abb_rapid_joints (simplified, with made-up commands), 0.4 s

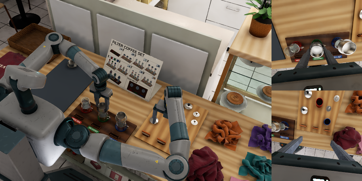R joints 106 85 -88 116 -81 105 -148, 428 -522 236, 0 0 -100, 0 -100 0, 128. L joints 100 3 -99 109 97 -79 104, 448 -102 132, 0 0 -100, 0 -100 0, 57. Torso joints 649. Base. Camera -382 -718 1381, 61 29 -73, 46 -89 3
T_ROB_R: MoveAbsJ [105.8,85.4,-88.0,116.2,-80.8,105.4,-147.9], v10, fine, tool0;
T_ROB_R: g_MoveTo 128.0;
T_ROB_L: MoveAbsJ [99.9,3.0,-98.9,108.6,96.7,-78.9,104.4], v10, fine, tool0;
T_ROB_L: g_MoveTo 56.7;
Set_torso [648.9];
Set_base [0.0,0.0,0.0];

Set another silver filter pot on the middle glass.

T_ROB_L: MoveAbsJ [99.8,3.0,-99.0,108.6,96.6,-78.9,104.4], v10, fine, tool0;
T_ROB_L: g_MoveTo 71.7;
Set_base [-0.1,-0.1,0.0];
